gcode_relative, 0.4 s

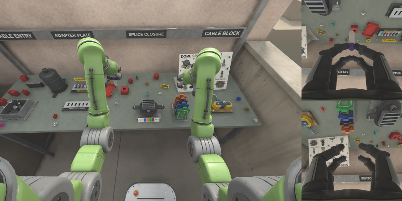R 589 -188 1133, 50 0 -87, 0 100 0, 34, tips 18 -25 146, 18 25 147, -18 25 147, -18 -24 147. L 623 194 1161, 54 0 -84, 0 100 0, 8, tips 18 11 145, 18 -13 146, -18 -5 145, -18 5 145. Base. Head 0 52. Camera 109 0 1605, 61 0 -79, 0 -100 0

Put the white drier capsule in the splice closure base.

T1 G91 G1 X0.0 Y0.0 Z0.0 A0.0 B0.0 C0.0 S34.6
T2 G91 G1 X-10.7 Y-53.6 Z-47.9 A0.0 B0.6 C0.5 S0.0
